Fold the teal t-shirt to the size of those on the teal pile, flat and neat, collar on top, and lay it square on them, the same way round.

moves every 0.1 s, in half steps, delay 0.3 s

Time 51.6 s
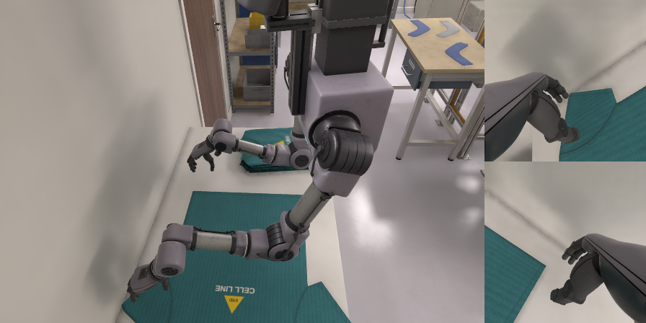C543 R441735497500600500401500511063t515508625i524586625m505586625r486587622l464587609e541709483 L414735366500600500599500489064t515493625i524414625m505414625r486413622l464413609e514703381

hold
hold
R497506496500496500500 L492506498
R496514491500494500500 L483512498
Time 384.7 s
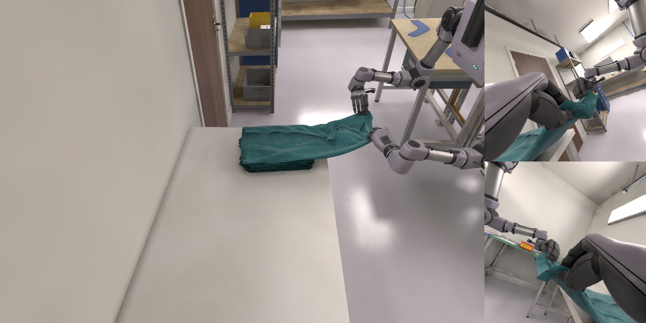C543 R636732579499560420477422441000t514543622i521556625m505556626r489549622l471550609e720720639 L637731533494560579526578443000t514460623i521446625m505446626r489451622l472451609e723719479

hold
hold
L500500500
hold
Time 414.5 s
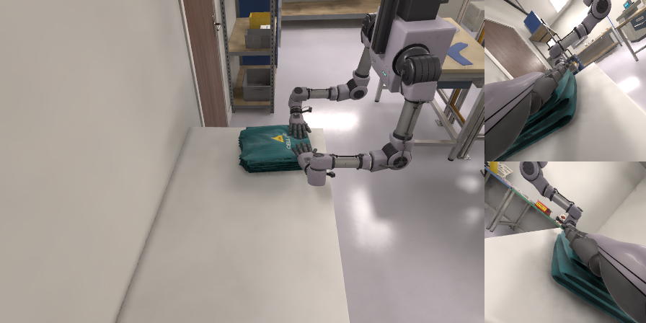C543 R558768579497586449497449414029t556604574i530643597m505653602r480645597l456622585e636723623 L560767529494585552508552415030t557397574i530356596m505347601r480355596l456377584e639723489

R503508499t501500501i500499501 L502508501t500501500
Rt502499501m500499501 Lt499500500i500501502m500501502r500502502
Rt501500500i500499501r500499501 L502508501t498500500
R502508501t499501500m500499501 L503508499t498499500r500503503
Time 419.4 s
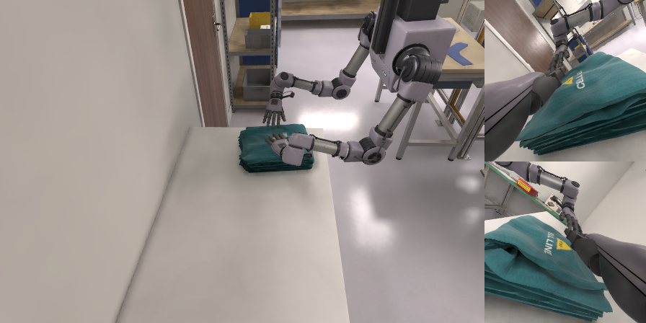C543 R528747583493592461482460410028t555604575i530641600m505654601r480645598l456620588e612719619 L529747526491592537522538410030t555396574i530357597m505347602r480360603l456378585e615719494

R507524490489502503500 L509524509512496504500
R507524490490502502500 L509526509510498503500
R506526492492502502500 L505526507510498503500
R505526496495502502500 L503526504507498504500
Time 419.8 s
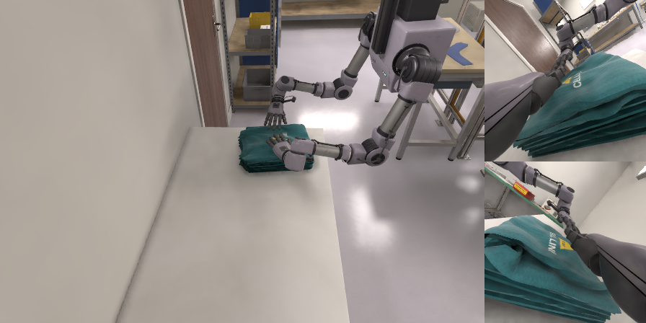C543 R529751580491589455481454413028t555604575i530641600m505654601r480645598l456620588e615719620 L530751528489589544523545414030t555396574i530357597m505347602r480358601l456378585e618719493

R504528497496502500500 L504526502
R500524500497500501500 L502524501
R499524502 L499524502
R498522504 L500522500
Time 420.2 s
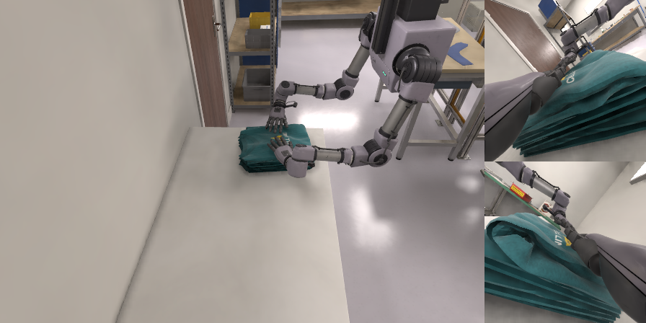C543 R531757579489586450481449416028t555604575i530641600m505654601r480645598l456620588e617720620 L532757529486586549523551417030t555396574i530357597m505347602r480358601l456378585e620720492

R500520504 L501520498
R501518507 L501518498r500501500
R501514507 L499516497r500497495
R500512509 L499514497r500496494
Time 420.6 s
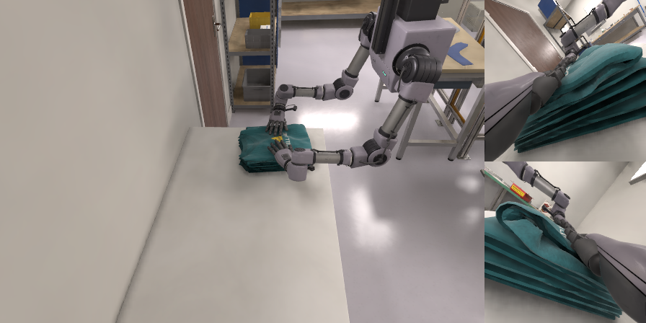C543 R530762579489586450481448416028t555604575i530641600m505654601r480645598l456620588e616720620 L532762529486586549523551417030t555396574i530357597m505347602r480358601l456378585e620720492

R498510508 L499512497r499495492
R501510507t501500500 L501510498r500499497
R501510507 L501510498t501500500r500499496
R501508507t501499500l500499501 L502510496m500501501r500499496
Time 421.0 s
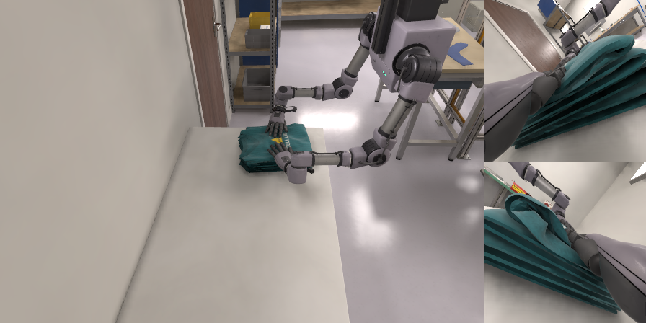C543 R530764581489586450481448416028t555604575i530641600m505654601r480645597l456620588e616719621 L532765529486586549523551417030t555396574i530356597m505346601r480357599l456378585e619720492

Rt500500499i500503496l500502497 Lr500498494
Rt499500500i500503495l499503496 Li500501501
Rt498501500i500503495l499504494 Lm500502502r500497496l500501501
Rt498501500i500503494l500500498 Li500502501r500498499
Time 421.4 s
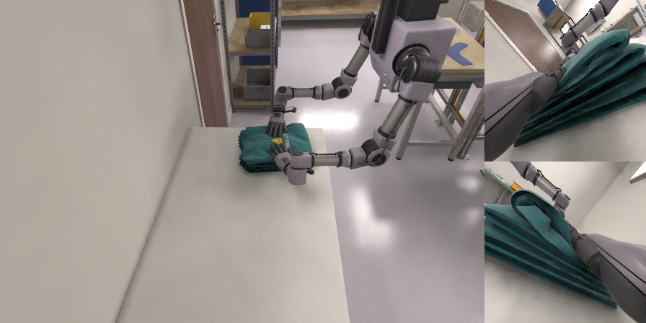C543 R530766582489586450481448416030t557603574i530642599m505654601r480645597l456619589e615719622 L531766528486586549523551417030t556396574i530356596m505346601r480355595l456377585e619720492

Ri500503495m500499501l500501498 Lm500502503r500503506
Rt501499500i500503494l500501497 Lt500500501i500502501m500502503
R502504501i500503493l499504492 L503506499i500501502m500503503r500503504
R502506501i501504492l499504491 L503508499i500502502m500503503r500502503
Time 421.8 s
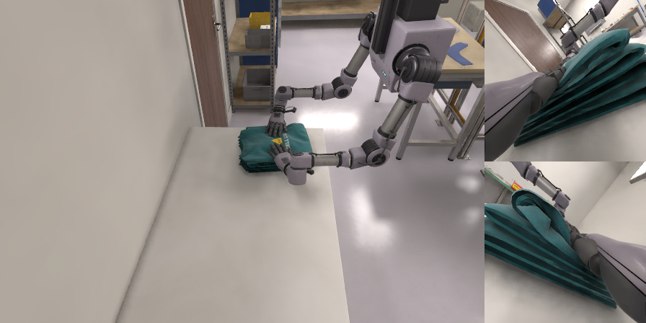C543 R530766582489586450481449416029t555604574i530643597m505654601r480645597l456620588e615719622 L531766528486586549523551417030t556396574i530357596m505346601r479351591l456378585e619720492

R501506498i500500499l499503494 L503510499t501501500i500501502
R503508499i500498503l500499502 Lt499500500r500502503
R503508499i499496507 Lr500502503
R503508499i500497504l500498503 L505510498
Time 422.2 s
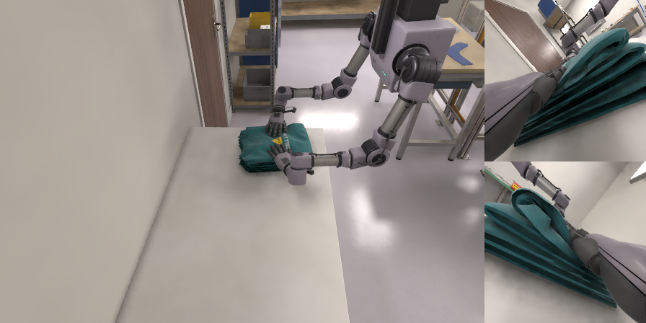C543 R530766582489586450481449416031t554604574i531647591m505654602r480645597l455623581e615719622 L531766529486586550523552417030t556396575i530357597m505346601r480354596l456378585e619720492

Rt501500501l500499502 Lt501500500r500502503
R504510500 L503512499t501500500
Rt501500501 Lm500503503r500501501
Ri500500501m500499501 Lr500501500
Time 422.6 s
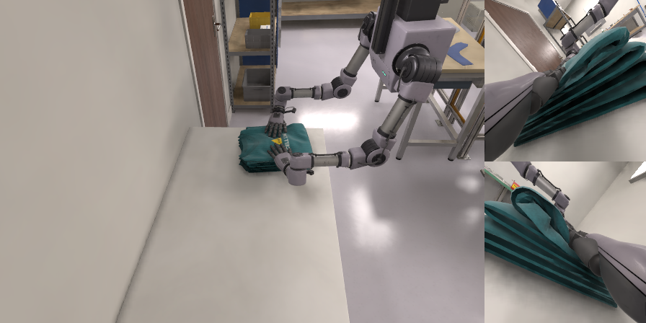C543 R530767582489586449481448417030t555604574i530643597m505654601r480645597l456622584e614719622 L531766529485585550523552418030t555396574i530357597m505346601r480354597l456378585e618719492

hold
hold
Ri500499501 Lm500502503r500500499
R503508499 Lr500500499
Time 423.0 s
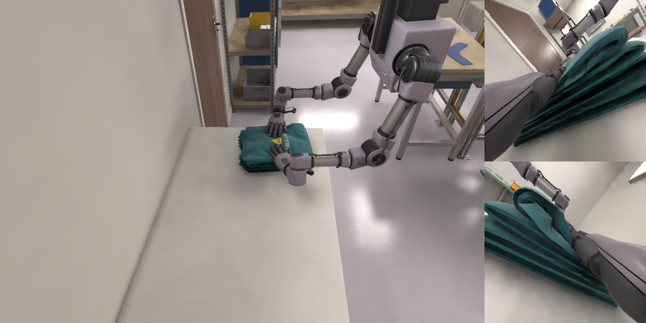C543 R530767582489585449481448417030t557604574i530644596m505654602r480645597l456622585e615719622 L531766529485585550523552418030t556396574i530357597m505347602r480355598l456378585e618719492

Rt499500501 Lm500503504r500500499
Lr500500498
Rm500499502 Lr500499497
R503508499t500500501 L505510498r500498495
R503504499l500500501 L505506498497500496500r500497494
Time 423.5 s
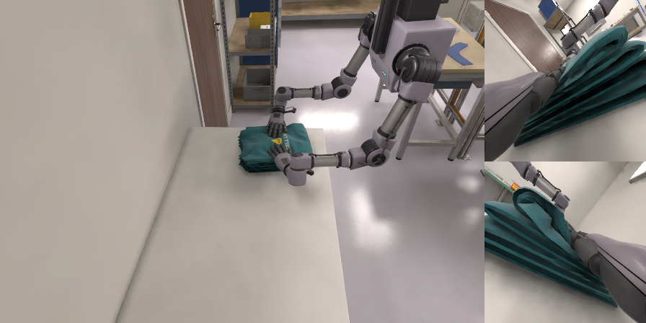C543 R530767582489585449481448417030t557603575i530643597m505653602r480645597l456622585e615719622 L531766529485585550523552418030t556396574i530357597m505347602r480356598l456378585e618719492

R503500499t498500500m500499501 L505502498m500503503r500498494
R503496499 L505498498r500500498
R504492497 L505494498r500500501l500499500
R504486497t501500500 L505488498m500502502r500502504
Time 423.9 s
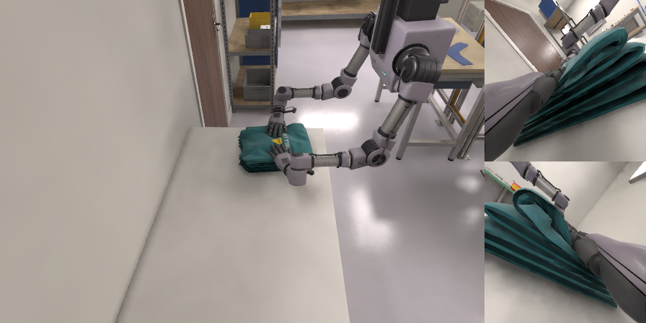C543 R530766582489586449481448417030t556603575i530643597m505653603r480645597l456623585e615719622 L531766529486585550523552418029t556396574i530357597m505347602r480353593l456378585e619720491

R504478497502500501500m500500499 L503482499r500502504
R503472499l500500499 L500476500496500498500i500499499m500501500r500502504
R496466500m500501499 L496468500m500499499r500502503
R482458500503502499500l500499500 L483456498496498498500m500498498r500501502
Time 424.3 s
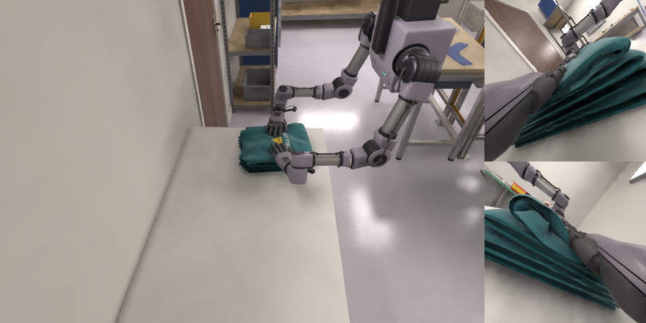C543 R530764582489586450481449416029t555604575i530643597m505653603r480645597l456622586e616719622 L532764528486586549523551417028t556396574i530358598m505348604r480353594l456377585e620720491

R470452498504504500500l500499501 L471450496496496498500l500500499
R460456495504506500500l499502497 L460456495496494498500m500499499
R454468496505508498500 L455468495495494497500l500501500
R450478496505508498500 L449478498494492499500l500500501
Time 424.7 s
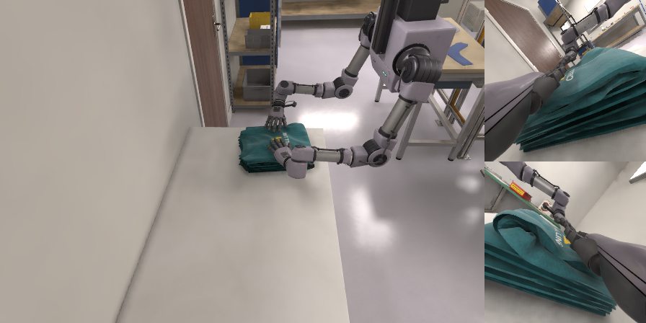C543 R529756582488587452480450415030t555604575i530643597m505654602r480645597l456619589e616720622 L530756528487587547525549416029t556396574i530357597m505347603r480355597l456377585e619720492

R446484496505510498500 L446486499494490499500
R446490496505510498500 L445490498495490497500
R448494495505510498500 L447492497496490500500
R450496496504510500500 L452494497496490500500
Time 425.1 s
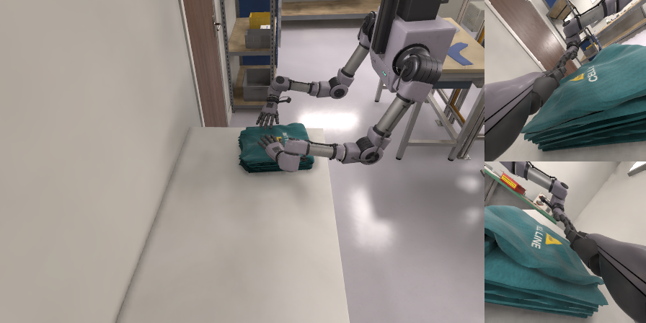C543 R518749581487589456475454415030t555604575i530643597m505654602r480645597l456619589e609717620 L520750527486589543530545416030t556396574i530357597m505347602r480355597l456377585e612717493

R456496497504508500500 L458498498496492498500
R461498497503506499500 L460500499496492498500
R468498497503506499500 L469498499497494501500
R485500499 L485498499
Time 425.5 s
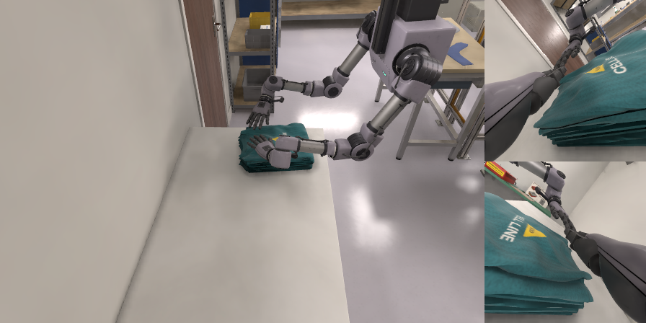C543 R507748580485590460468457416030t555604575i530643597m505654602r480645597l456620589e600714616 L509748526484591539537542417030t556396574i530357597m505347602r480355598l456378586e603714495

L498502499
hold
hold
R497504496497500501500 L496504503502500501500
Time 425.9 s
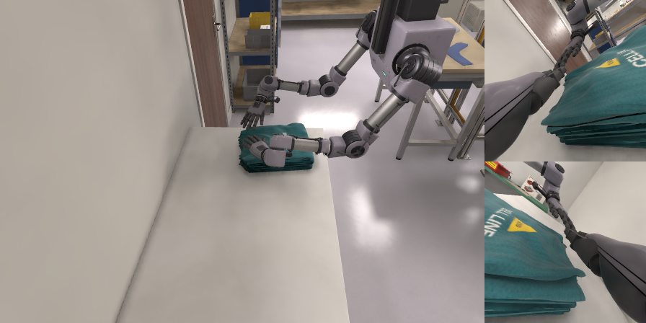C543 R502748580484591462465459416030t555604575i530643597m505654602r480645597l456620589e595711614 L503748526483591537540541418030t556396574i530357597m505347602r480355598l456378586e598711496

R494510494496500503500 L493508505504500502500
R492512494494500503500 L492512507505500503500
R491512491494500503500 L490514506507500504500
R491516491494500503500 L490516506507500504500
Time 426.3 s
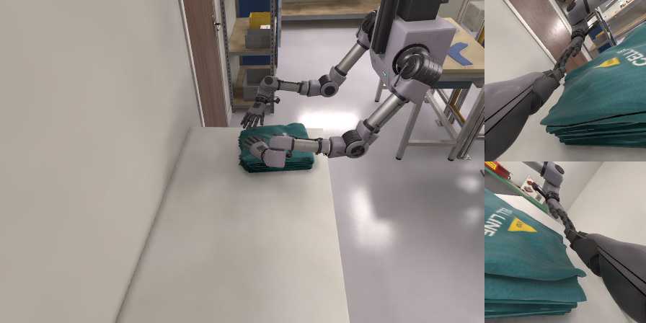C543 R502749579484591461465458416030t555604575i530643597m505654602r480645597l456620589e595711614 L503749526483591538539542418030t556396574i530357597m505347602r480355598l456378586e598711496

R491518491492502502500 L489516508506498506500
R490520493492502502500 L489518508506498506500
R489522494494500503500 L489522508507500504500
R491522495496500503500 L491522504505500503500
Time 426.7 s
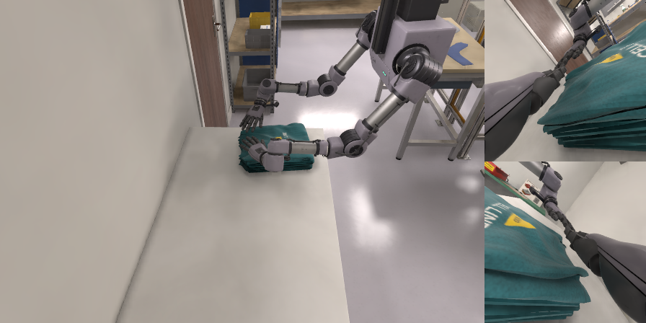C543 R500752577482588457466453418030t555604575i530643597m505654602r480645597l456620589e593710614 L501752528481588542538547420030t556396574i530357597m505347602r480355598l456378586e596710496

R493522496497500501500 L494522503
R498524499497500501500 L499524502502500501500
R498522504 L499522502
R497522505 L500520500
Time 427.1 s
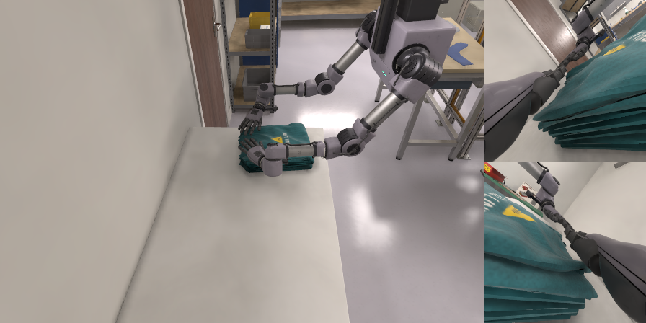C543 R497756576480586453467449421030t555604575i530643597m505654602r480645597l456620589e591708615 L498756529478586546537551423030t556396574i530357597m505347602r480355598l456378586e593708496

R499520506 L501520498
R501518507 L501518498
R500518509 L499516497
R499514511 L499514497
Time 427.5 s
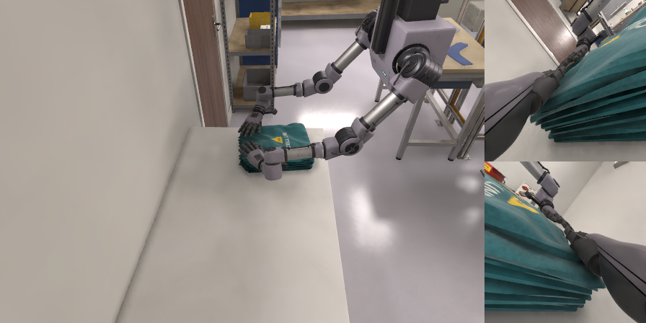C543 R497761577480585452467448421030t555604575i530643597m505654602r480645597l456620589e588706615 L499761530478586547537552423030t556396574i530357597m505347602r480355598l456378586e591706496

R499510511 L499512497
R502510510 L501510498
R502510508 L501508498
R502508510t500500499 L499508497
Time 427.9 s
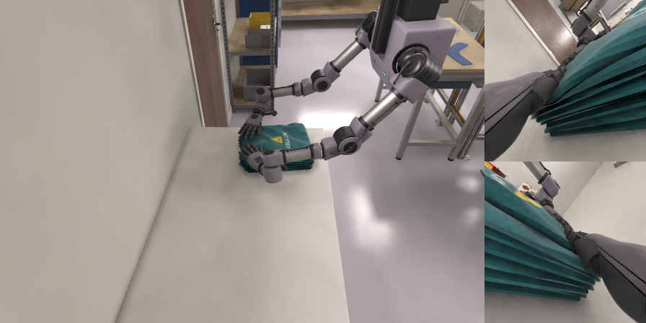C543 R497764579480585452467448421030t555604575i530643597m505654602r480645597l456620589e586704616 L498764529478586547537552423030t556396574i530357597m505347602r480355598l456378586e589705495

R500506509 L499508497t499500500
hold
Rt501500500
hold
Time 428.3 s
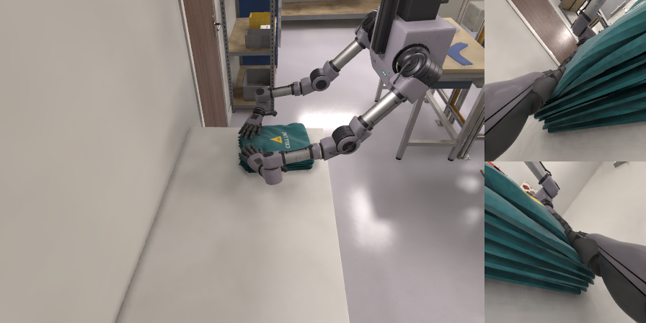C543 R497766580480585452467448421029t555604574i530643597m505654602r480645597l456620589e585703618 L498766529478586546537552423030t556396574i530357597m505347602r480355598l456378586e588704495

hold
Lt501500500
R502504501 L503504499
R502506501 L503508499
R500506500 L502510501
R502508501t500500501
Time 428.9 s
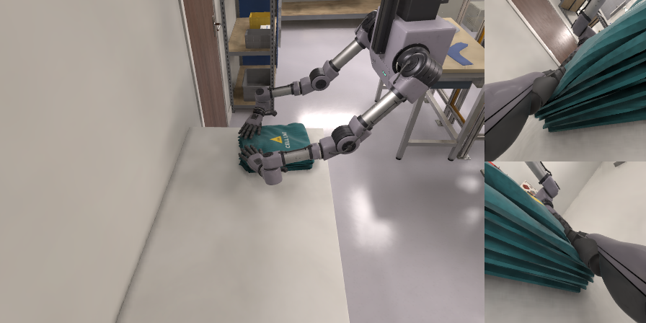C543 R497766581480586452467448421029t556604574i530643597m505654602r480645597l456620589e584703618 L498766529478586546537551423030t555396574i530357597m505347602r480355598l456378586e588703495

R502508501 L503510499
R502508501
Rt497501501
Rt496501501 L504510500t500501501
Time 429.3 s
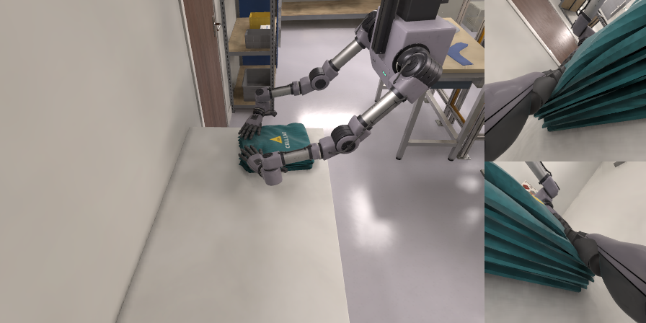C543 R497767581480585452467448421029t557604574i530643597m505654602r480645597l456620589e584702618 L498766529478586546537552423030t556396574i530356597m505347602r480355598l456378586e587703495

hold
R503510499t499500501 Lt500500501
R504510500
hold
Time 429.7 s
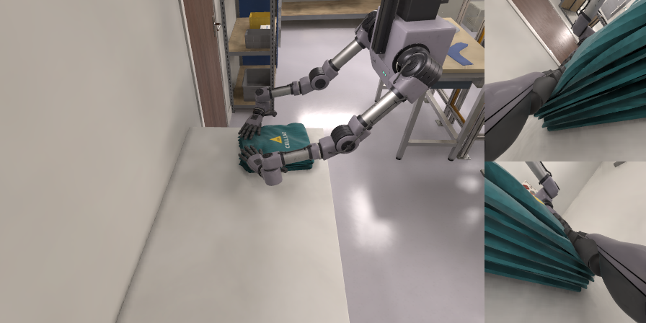C543 R497767581480585452467448421029t556604574i530643597m505654602r480645597l456620589e583702618 L498767529478586546538552423030t556396574i530356597m505347602r480355598l456378586e587703495

Rt500500501 Lt498500500
hold
R504508500
Rt499500500
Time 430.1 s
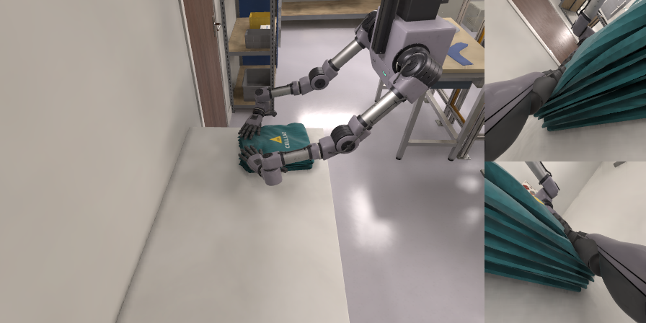C543 R497767581480585452467448421030t556604575i530643597m505654602r480645597l456620589e583702618 L498766529478586546538551423030t556396574i530356597m505347602r480355598l456378586e587703495

Rt497501500
Rt497501500
Rt497501500 L509510500t500500501
R506504501 L509506500
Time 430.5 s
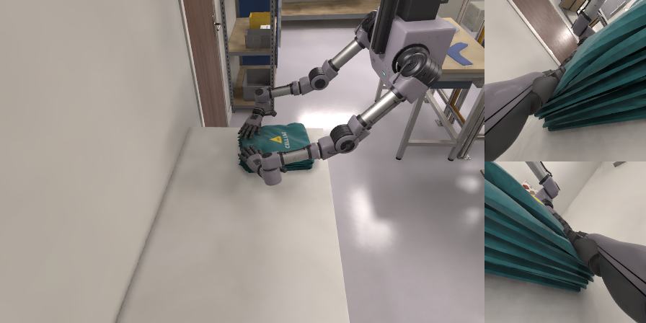C543 R496766581480585452467448421030t557603575i530643597m505654602r480645597l456620588e583702618 L497766529478586546538551423030t555396574i530356597m505347602r480355598l456378586e586702495

R506500501 L509502500t500500501
R507498499 L506500501501500503500
R504492500 L504494500
R503488499t501500500 L504490500t501500500
